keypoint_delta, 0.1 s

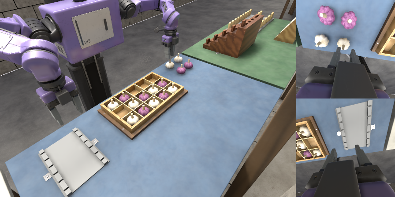R -282 408 399, 0 100 0, -69 0 -72, 60. L 102 493 941, -1 100 -2, -69 -2 -72, 32. Base. Camera 582, -3 66 75, 100 5 0

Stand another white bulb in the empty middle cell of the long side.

R499501500501499499501499499 L505507505501501504501499504 B500500500
